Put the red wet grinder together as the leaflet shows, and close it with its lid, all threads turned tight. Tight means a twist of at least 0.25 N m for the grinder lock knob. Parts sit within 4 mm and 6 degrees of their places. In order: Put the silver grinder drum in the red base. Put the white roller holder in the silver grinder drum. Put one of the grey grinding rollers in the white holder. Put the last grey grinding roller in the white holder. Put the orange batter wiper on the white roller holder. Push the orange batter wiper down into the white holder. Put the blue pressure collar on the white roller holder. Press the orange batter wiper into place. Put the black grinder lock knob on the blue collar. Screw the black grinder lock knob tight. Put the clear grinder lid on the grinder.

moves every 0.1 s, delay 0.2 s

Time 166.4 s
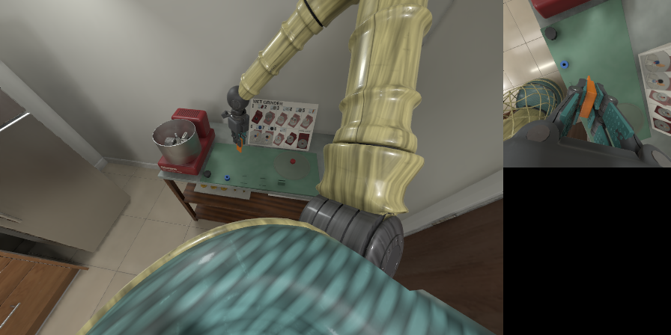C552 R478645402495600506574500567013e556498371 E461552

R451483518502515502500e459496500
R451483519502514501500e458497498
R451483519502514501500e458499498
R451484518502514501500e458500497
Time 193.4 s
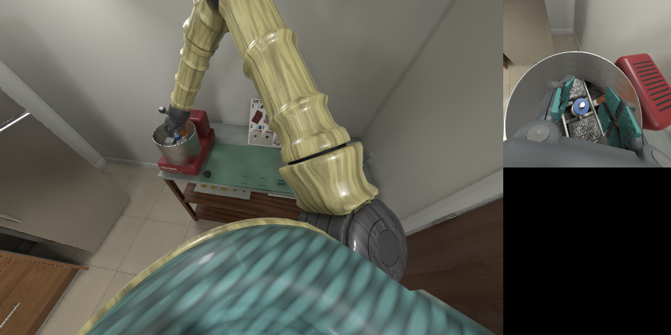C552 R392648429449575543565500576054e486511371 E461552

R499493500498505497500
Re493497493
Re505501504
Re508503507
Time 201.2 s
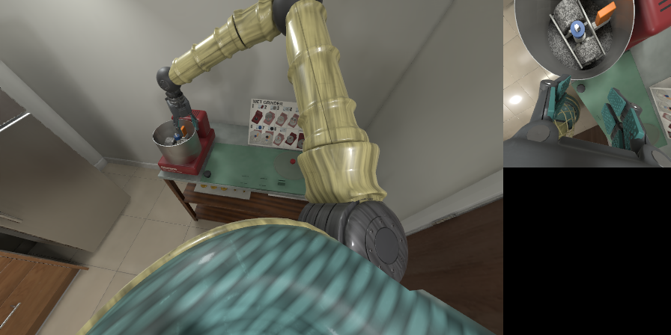C552 R421639409500600501578499562066e524525389 E461552

R516537478499482500500
R514539480500482500500
R512540482500483500500
R511542484500483499500
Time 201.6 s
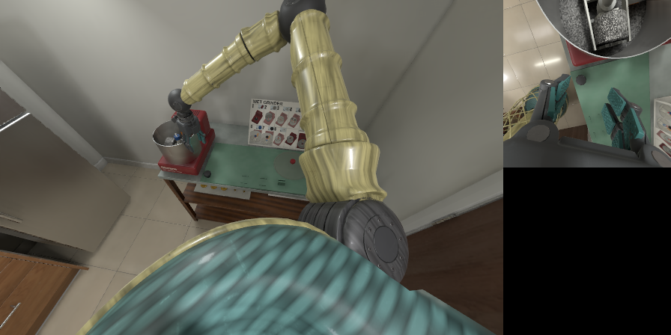C552 R427653400500600500561500579066e527529391 E461552

R509543487500482499500
R507544489500482500500
R505545492500482500500
R504542494500483500500
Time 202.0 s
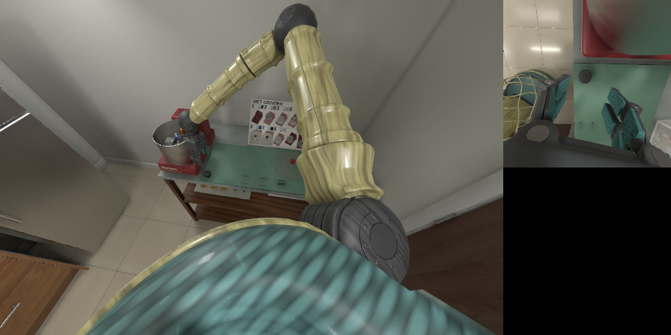C552 R432675393501600500534500594066e525540395 E461552

R502536496500486500500
R501526498500490500500
R501517499500493501500
R501511499500495501500
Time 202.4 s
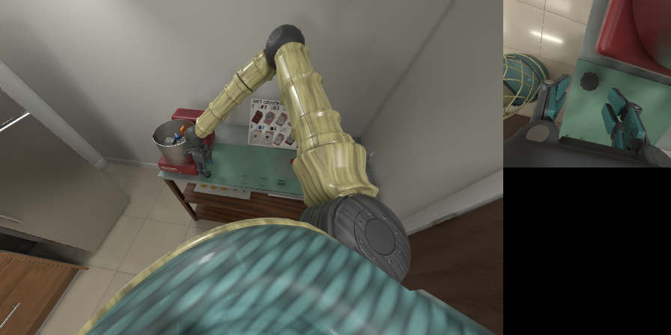C552 R433690391501600500513500599066e520550396 E461552

R500507500500497500500
R499503500
hold
R500500499
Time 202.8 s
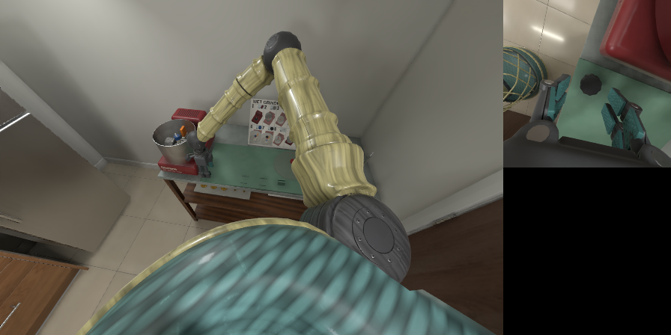C552 R433694392500600500508500600066e519552397 E461552

hold
hold
R499510501
R497519503
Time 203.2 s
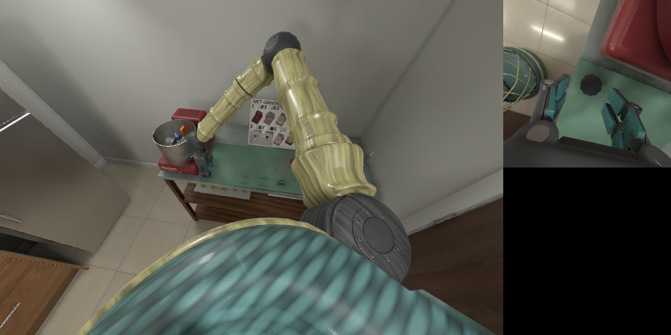C552 R433694392500600500508500600066e519553397 E461552

R496521503
R496515502
R497510500
R498505500501500500460
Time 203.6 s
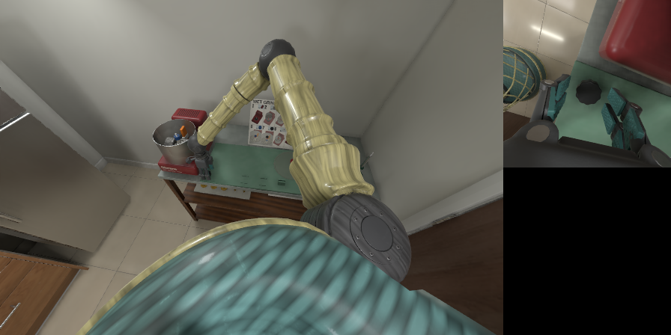C552 R432702392501600500508500600066e516557397 E461552

R499503499501500500460
R499501499500500500460
R500500500500499500460
R500500500500500500490
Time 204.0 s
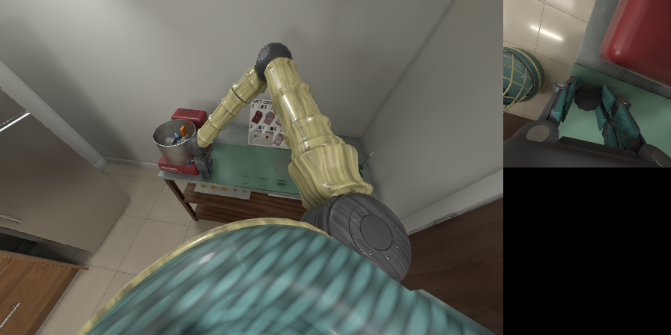C552 R432704393501600500508500600039e514559397 E461552

R500500499500500500490
R500500499500500500490
hold
hold
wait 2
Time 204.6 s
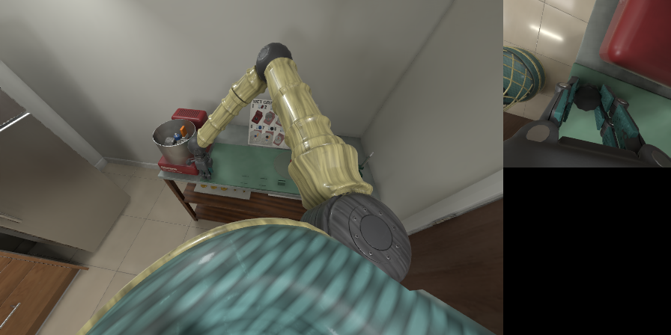C552 R432704393501600500508500600038e514559397 E461552

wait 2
R499488500500497500500
R499476500500492500500
R499467500500488500500
R499464501500484500500
R498462502500482500500
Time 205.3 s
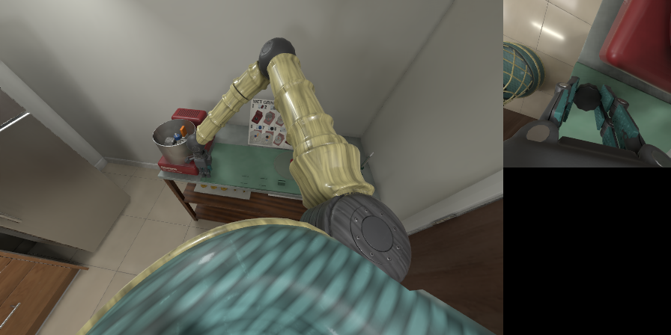C552 R431697393500600500500500600038e516556397 E461552

R497462502500482499500
R496463503500482499500
R495463504500482500500
R494463504499482500500
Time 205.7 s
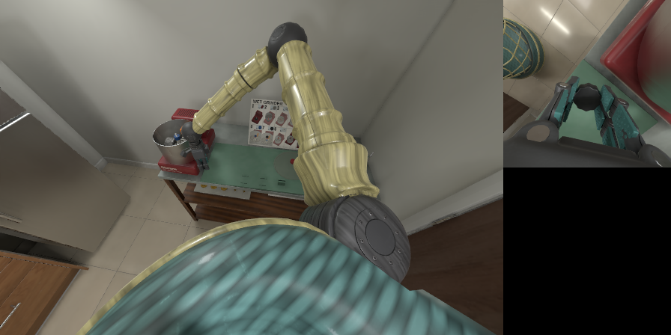C552 R430681394500600501473499596038e522547396 E461552

R493463505500481499500
R492464506500481499500
R491464507500482500500
R491465508500482500500
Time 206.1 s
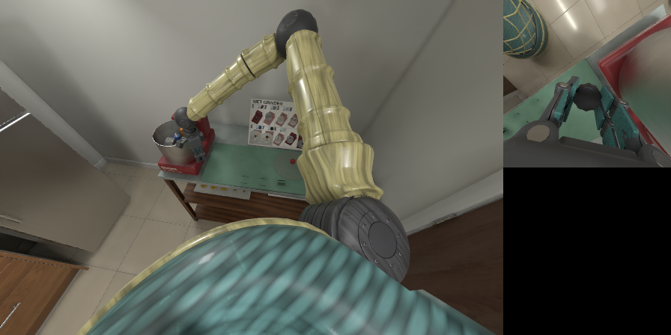C552 R428665396500600501446500584038e527541395 E461552

R489465509500482500500
R488466510500482499500
R486466511500482499500
R485467512500482500500
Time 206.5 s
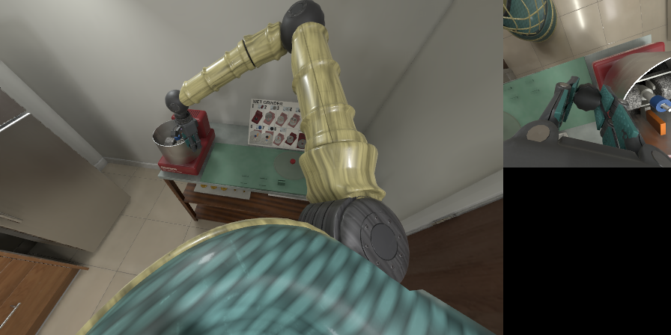C552 R423649400500600500425500566038e530536393 E461552

R484469513500482500500
R483471514501481500500
R482473516501481500500
R479475517500482500500
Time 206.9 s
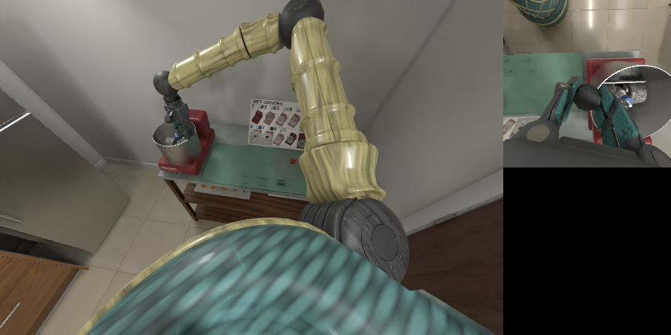C552 R417635406500600500410500543038e528533392 E461552

R477478519500482500500
R475483521501482500500
R474489522501482500500
R474499522500482500500
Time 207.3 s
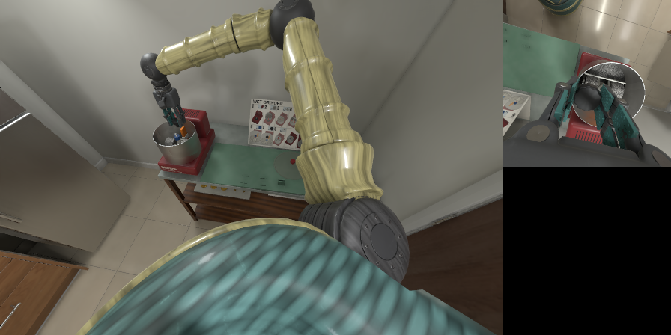C552 R407624414500600500401500515038e522533392 E461552

R474508522500481500500
R477518520501481501500
R481525516501482501500
R486531512501482500500
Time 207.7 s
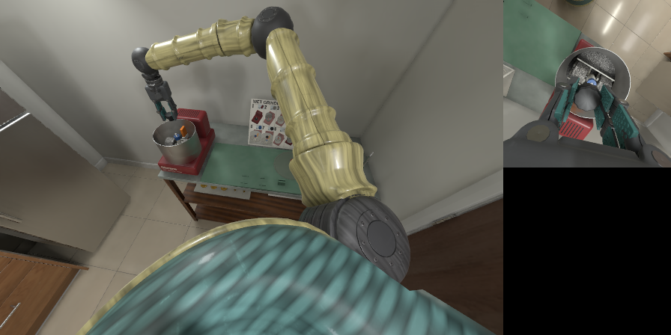C552 R396625424500600499401500487038e510539392 E461552

R489533509501482500500
R493530506501485501500
R496524503501488501500
R498516502501492500500
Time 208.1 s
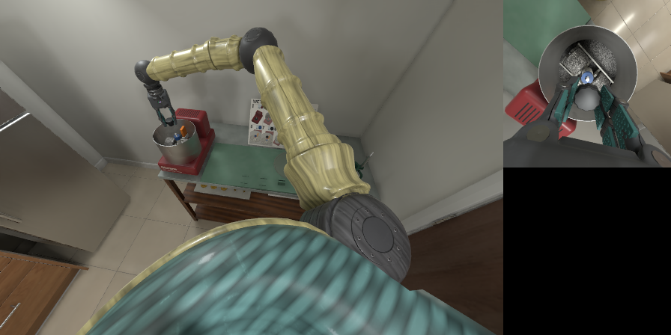C552 R390639429500600500408500460038e501549393 E461552

R499510500500495500500
R499506500500497500500
R499504500500498500500
hold
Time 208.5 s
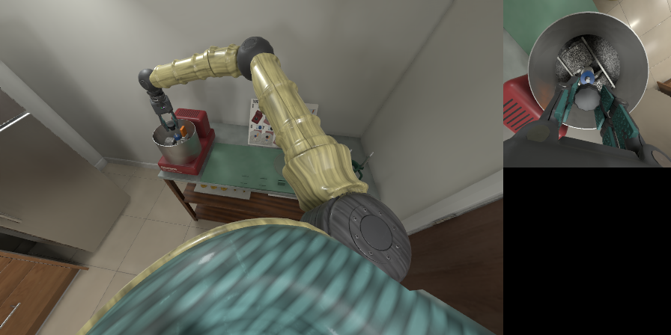C552 R389645430499600500413499450038e499554393 E461552

hold
hold
R504501495
R506503491
R505504493
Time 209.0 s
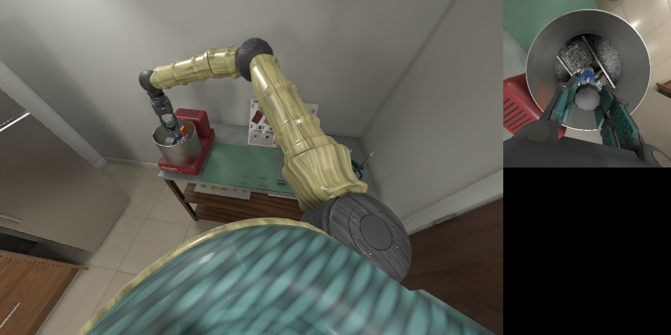C552 R389646430499600500414499449038e499555393 E461552

R502504496500500499500
R500505498
R499505499
R500504500
